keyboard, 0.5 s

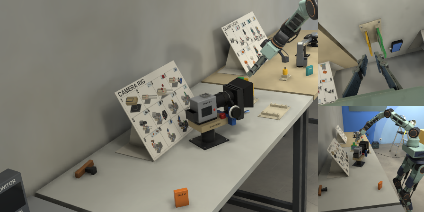R 369 723 2108, -54 77 35, -55 -1 -83, 26. Base. Camera 870, -4 38 93, 100 10 0

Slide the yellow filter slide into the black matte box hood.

> a9 f12 w5 x2
